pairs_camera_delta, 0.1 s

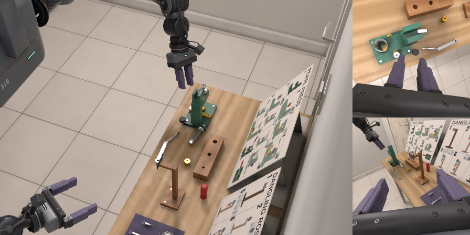R -251 208 1225, 77 -32 55, 62 59 -52, 94. L 34 -120 1626, 16 90 41, -78 37 -50, 26. Base. Camera 2114, 0 -66 -75

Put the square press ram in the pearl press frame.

R: position x=+0 y=+0 z=+0 | L: position x=-14 y=+19 z=-6 rotation rx=+2.6 ry=-12.2 rz=-10.7 | base forward=+0 left=+0 turn_left=+0.0
